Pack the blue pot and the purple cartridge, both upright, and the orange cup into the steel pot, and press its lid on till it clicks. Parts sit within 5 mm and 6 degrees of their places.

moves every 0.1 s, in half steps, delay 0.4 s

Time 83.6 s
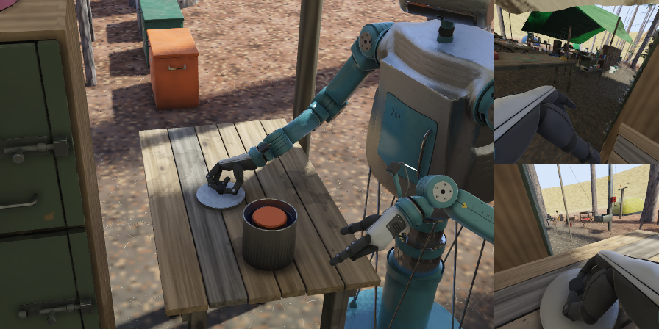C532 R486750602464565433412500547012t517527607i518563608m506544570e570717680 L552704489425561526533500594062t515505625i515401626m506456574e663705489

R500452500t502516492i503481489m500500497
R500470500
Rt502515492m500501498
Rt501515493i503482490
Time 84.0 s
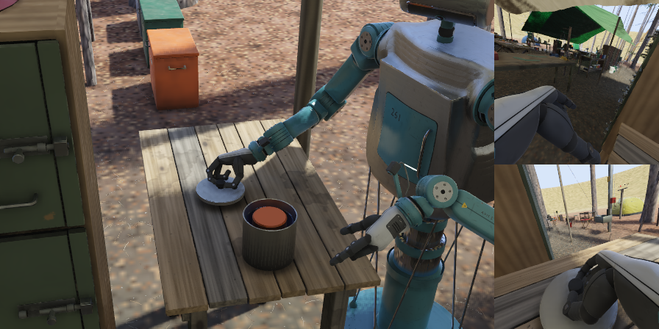C532 R486744602464565433412500547011t517527607i519563609m506544566e569716681 L552704489425561526533500594062t515505625i515401626m506456574e663705489

Rt501514493
R502498497
R508482483e493500492
R517460465e487504480
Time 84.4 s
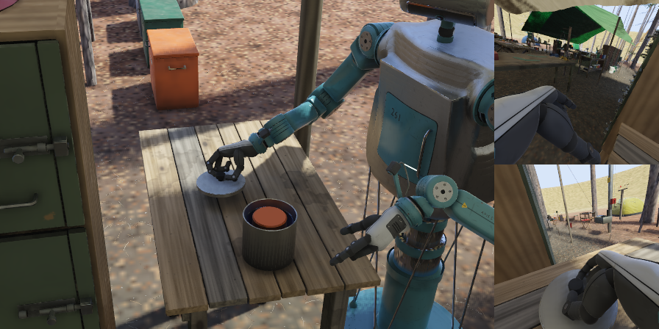C532 R486739602465565433412500547012t518527607i518563609m506545563e567714682 L552704489425561526533500594062t515505625i515401626m506456574e663705489

R527440448502502501500e484510462
R535430438e482514448
R537424432502500501500t503513493i498483490e477512437
R536426430e475510428
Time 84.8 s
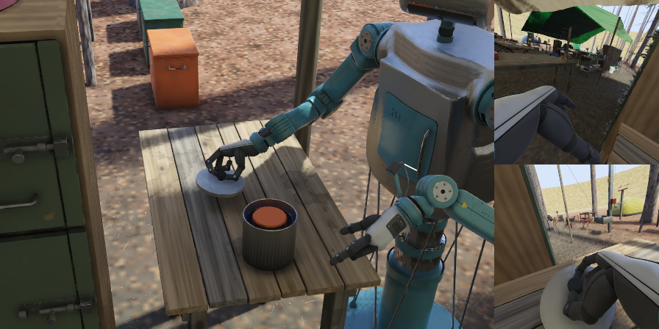C532 R487737600464565433412500547011t517528607i523563609m506545563e567714681 L552704489425561526533500594062t515505625i515401626m506456574e663705489

R540436422502498501500t503512494e481510417
R545450416e487508409
R549470409e498508408
R552488406502500501500e504504410
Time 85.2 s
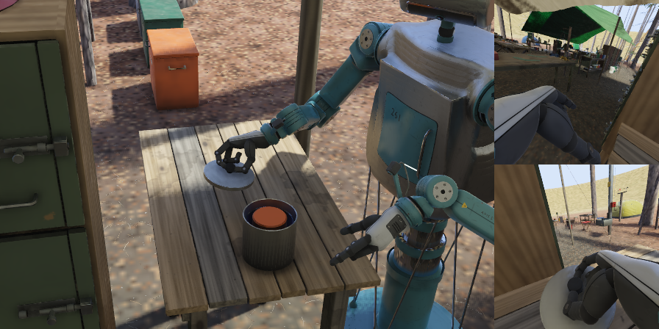C532 R494722587463566434412499548011t517528607i523563609m506545563e563717671 L552704489425561526533500594062t515505625i515401626m506456574e663705489

R551498403e492492418
R551498403e492488421
R550500405e506490416
R548502411500498503500e519492419
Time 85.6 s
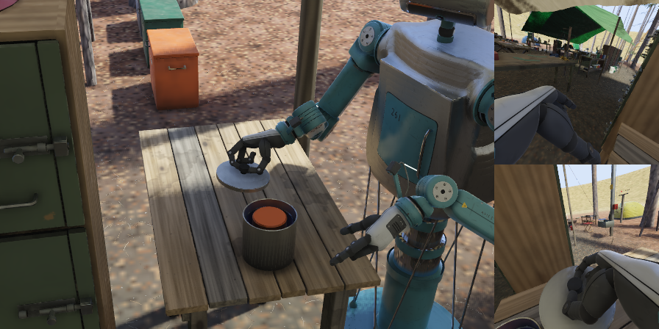C532 R503713569463566434412498547011t518528607i523563609m506545563e560719652 L552704489425561526533500594062t515505625i515401626m506456574e663705489

R537510432t503512494e520494445 L500500500
R522518459e514496468
R509514482
R504506495
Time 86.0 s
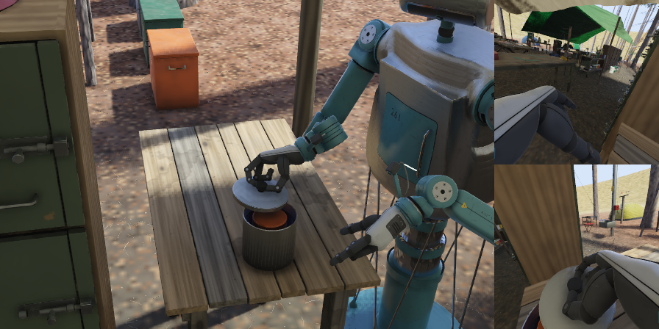C532 R514713548463566435412497547011t518528607i523563609m506545563e560717634 L552704489425561526533500594062t515505625i515401626m506456574e663705489

hold
hold
R499504502501500496500
R499508502502500491500
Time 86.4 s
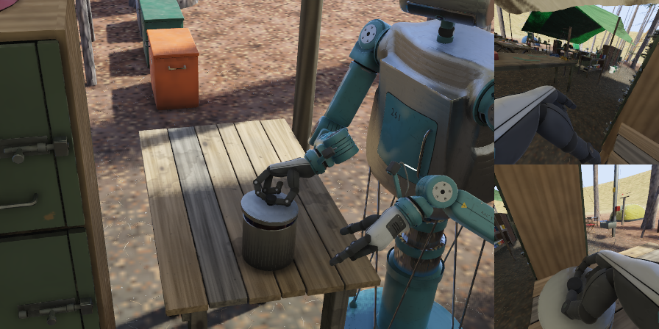C532 R518715540462566435412496547012t519528607i523563609m506545563e563716626 L552704489425561526533500594062t515505625i515401626m506456574e663705489

R500510503501500488500
R500510503501500488500
R500512500502500491500t503512494
R500516500502500494500
R500518500
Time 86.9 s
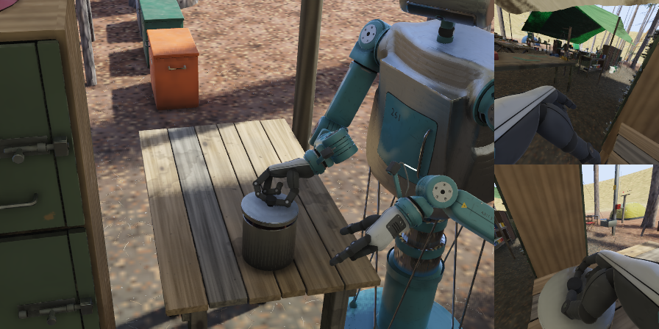C532 R518717540464567435412498547012t519528607i523563609m506545563e563716626 L552704489425561526533500594062t515505625i515401626m506456574e663705489

R499518502
R500512500
hold
hold
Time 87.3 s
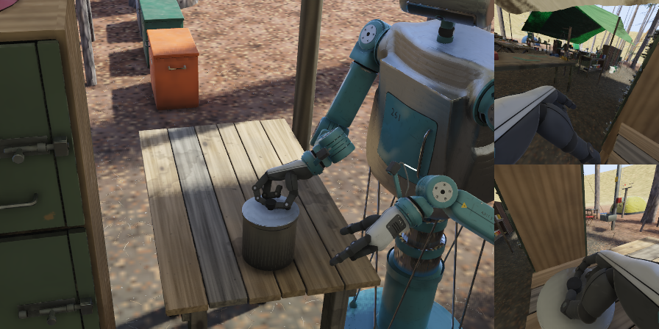C532 R518720541469570436412504547012t521527607i523563609m506545563e564716625 L552704489425561526533500594062t515505625i515401626m506456574e663705489

R500512500
R500518500
R500526500
R500530500
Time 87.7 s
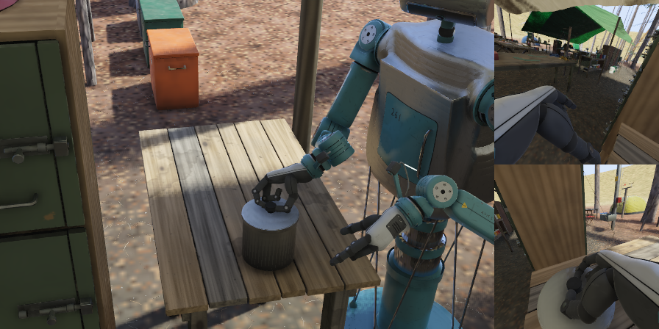C532 R518721541469570436412503547012t521527607i523563609m506545563e564717626 L552704489425561526533500594062t515505625i515401626m506456574e663705489

R502528501t501514494i499482490
Rt496514494i498482491
R499514502t496515493i502482490
R500508503
